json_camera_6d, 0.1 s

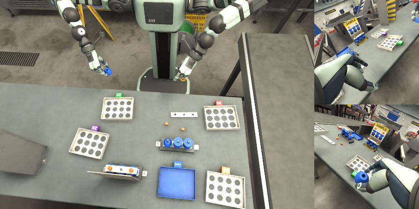R -250 -168 917, 45 38 81, 4 90 -44, 23, tips 13 15 105, 12 63 106, 6 37 56, -9 35 50. L 96 -148 895, -36 26 90, 35 -85 38, 39, tips 12 -4 105, 13 -74 106, 5 -37 62, -8 -34 55. Base. Camera 1771, -4 -43 -90
{"right": {"position": [-0.250, -0.168, 0.917], "rotation": [0.891, -0.228, -0.393, 0.037, 0.898, -0.438], "gripper": 0.023, "thumb": [0.013, 0.015, 0.105], "index": [0.012, 0.063, 0.106], "middle": [0.006, 0.037, 0.056], "ring": [-0.009, 0.035, 0.050]}, "left": {"position": [0.096, -0.148, 0.895], "rotation": [-0.865, -0.455, -0.214, 0.353, -0.853, 0.384], "gripper": 0.039, "thumb": [0.012, -0.004, 0.105], "index": [0.013, -0.074, 0.106], "middle": [0.005, -0.037, 0.062], "ring": [-0.008, -0.034, 0.055]}, "base": [0.000, 0.000, 0.000]}

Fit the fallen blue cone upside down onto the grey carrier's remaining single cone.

{"right": {"position": [-0.251, -0.169, 0.917], "rotation": [0.890, -0.229, -0.393, 0.037, 0.898, -0.439], "gripper": 0.007, "thumb": [0.014, 0.021, 0.105], "index": [0.013, 0.058, 0.104], "middle": [0.006, 0.037, 0.056], "ring": [-0.009, 0.034, 0.050]}, "left": {"position": [0.095, -0.149, 0.895], "rotation": [-0.865, -0.455, -0.212, 0.355, -0.852, 0.385], "gripper": 0.040, "thumb": [0.012, -0.004, 0.105], "index": [0.013, -0.074, 0.106], "middle": [0.005, -0.037, 0.062], "ring": [-0.008, -0.034, 0.055]}, "base": [0.044, 0.034, -0.001]}
